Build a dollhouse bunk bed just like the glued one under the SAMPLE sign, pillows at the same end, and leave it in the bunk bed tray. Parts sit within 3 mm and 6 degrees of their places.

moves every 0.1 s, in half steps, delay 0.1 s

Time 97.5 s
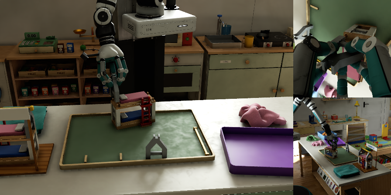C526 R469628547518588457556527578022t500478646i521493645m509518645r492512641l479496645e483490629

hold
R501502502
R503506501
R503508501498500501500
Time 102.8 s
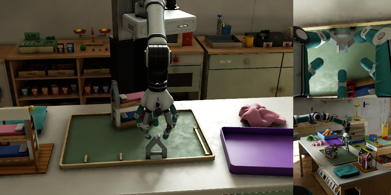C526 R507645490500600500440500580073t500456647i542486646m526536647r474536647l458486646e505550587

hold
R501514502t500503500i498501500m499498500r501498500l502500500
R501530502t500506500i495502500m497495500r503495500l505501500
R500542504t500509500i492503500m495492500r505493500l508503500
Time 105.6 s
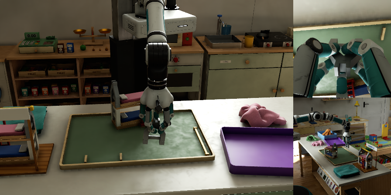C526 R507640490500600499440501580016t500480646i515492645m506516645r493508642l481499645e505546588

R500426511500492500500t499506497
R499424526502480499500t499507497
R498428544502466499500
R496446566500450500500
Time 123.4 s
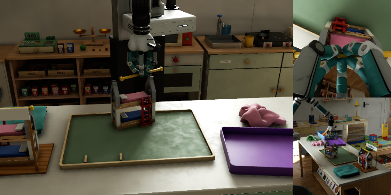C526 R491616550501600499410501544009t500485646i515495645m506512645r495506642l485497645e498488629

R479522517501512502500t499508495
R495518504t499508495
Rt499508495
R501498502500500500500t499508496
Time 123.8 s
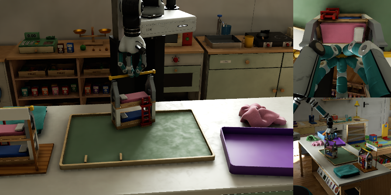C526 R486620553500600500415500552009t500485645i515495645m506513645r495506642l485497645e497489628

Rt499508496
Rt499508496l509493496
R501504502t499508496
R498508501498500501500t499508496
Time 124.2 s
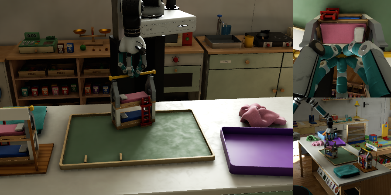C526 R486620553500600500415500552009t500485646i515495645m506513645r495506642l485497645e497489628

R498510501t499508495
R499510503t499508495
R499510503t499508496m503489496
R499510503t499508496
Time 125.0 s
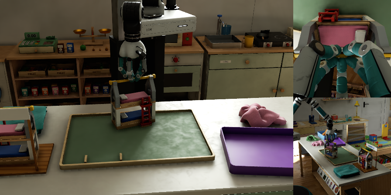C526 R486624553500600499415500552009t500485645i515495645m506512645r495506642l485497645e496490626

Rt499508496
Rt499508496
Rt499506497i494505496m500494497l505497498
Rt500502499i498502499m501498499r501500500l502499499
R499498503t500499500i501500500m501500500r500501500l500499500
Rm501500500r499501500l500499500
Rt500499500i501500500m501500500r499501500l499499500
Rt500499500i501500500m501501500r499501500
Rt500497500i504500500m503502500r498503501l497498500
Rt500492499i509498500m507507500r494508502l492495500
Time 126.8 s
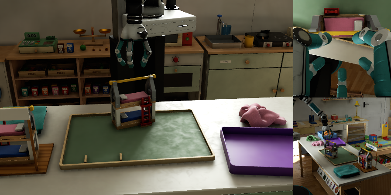C526 R487609563498598482415507552069t500457647i541487647m525534647r475534647l459487647e499479649

R513468583490500502500t500489500i511496500m507510500r493510500l489496500
R507490557494500500500t500492500
R503508531497500499500i504499500m503504500
R500512511500500500500
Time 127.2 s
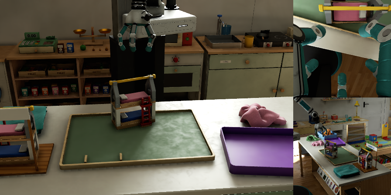C526 R490603580496596472415511551097t500443647i555482647m533546647r467546647l446482647e503475673

Rl499500500
hold
R500500500
hold
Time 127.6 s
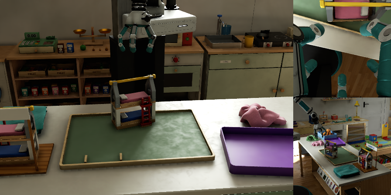C526 R490604581496596472415511551099t500442647i555482647m534547647r466547647l445482646e503475673

hold
hold
hold
hold
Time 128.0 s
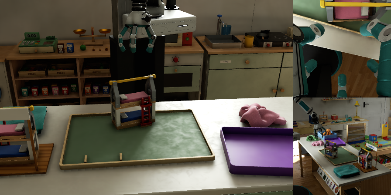C526 R490604581496596473415511551099t500442647i555482647m534547647r466547647l445482647e503475672

hold
hold
hold
hold
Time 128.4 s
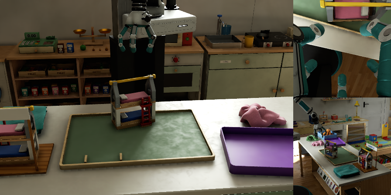C526 R490604581496596473415511551099t500442647i555482647m534547647r466547647l445482647e503475672

done
